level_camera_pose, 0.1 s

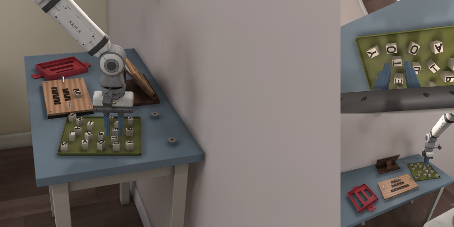R -134 688 1094, 0 100 0, -100 0 -4, 26. Base. Camera 1596, 2 49 87, 100 -5 0
R467672523500600500400500496026 B500500500

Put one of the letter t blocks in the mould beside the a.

R467675523
